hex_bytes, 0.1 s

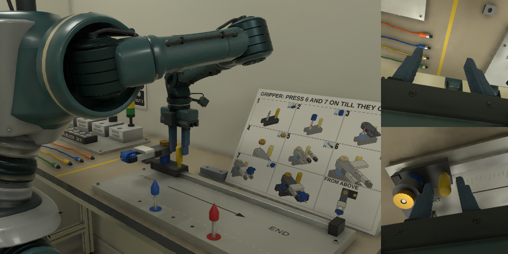R -33 306 1000, 0 100 -1, 72 0 -70, 38. L -292 206 1193, 0 100 1, 71 1 -70, 68. Base. Camera 388, 0 23 97, 100 0 0

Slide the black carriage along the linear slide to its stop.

800800800800800800D9780080080080080080060D800800800
